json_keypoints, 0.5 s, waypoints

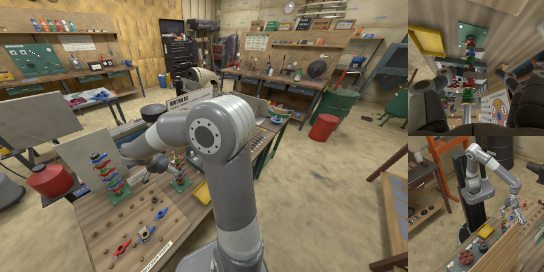R 547 91 181, 32 -42 -85, 82 57 3, 88, tips 0 -57 176, 30 123 158, 0 54 178, -30 124 158. Camera 20 121 770, 73 -33 -60, -41 -91 0
{"arm": {"points": [509.1, 141.2, 283.1, 503.0, 60.2, 179.7, 591.4, 121.5, 182.5], "thumb": [0.0, -56.8, 176.0], "index": [30.3, 123.1, 158.5], "middle": [0.0, 54.1, 177.9], "ring": [-30.3, 123.8, 157.9]}}

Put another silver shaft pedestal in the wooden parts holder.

{"arm": {"points": [514.7, 130.0, 283.0, 512.6, 51.3, 179.8, 593.6, 107.6, 182.4], "thumb": [0.0, -51.8, 176.0], "index": [30.3, 125.0, 156.7], "middle": [0.0, 49.1, 177.9], "ring": [-30.3, 124.6, 157.3]}}
